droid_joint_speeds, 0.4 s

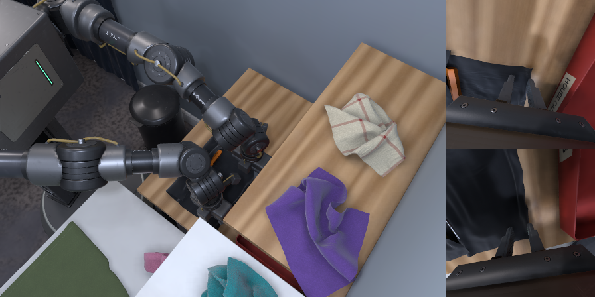R joints 95 -21 -138 30 -61 38 -108, 674 -4 819, 11 -2 -99, 98 -19 11, 28. L joints 94 -3 -132 30 -66 36 30, 709 169 818, 6 -1 -100, 98 -20 6, 27. Torso joints 644. Base. Camera 858 -269 1842, -23 41 -88, 90 44 -3

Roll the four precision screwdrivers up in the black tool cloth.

[-0.01, -0.02, -0.09, 0.02, 0.07, 0.09, 0.07, 0.75, -0.01, 0.04, 0.09, 0.07, -0.01, -0.10, 0.01, 0.75, -0.001, 0.000, 0.000, 0.000]
